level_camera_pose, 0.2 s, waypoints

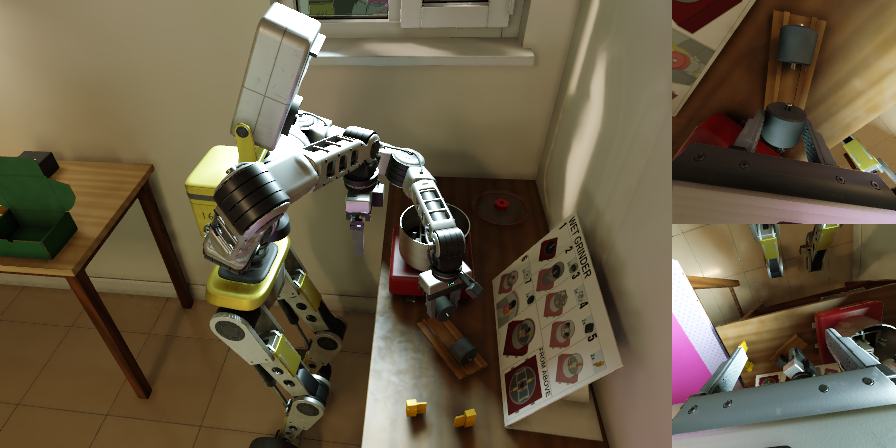R 16 680 771, 0 100 0, 15 0 99, 110. L 203 920 753, 2 100 -1, -92 2 -38, 51. Base. Camera 1012, -4 65 76, 100 6 0
R504670443500600500515500599110 L551730438502600499408502462051 B500500500

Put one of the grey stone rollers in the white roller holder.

L552719443508600497403507477041
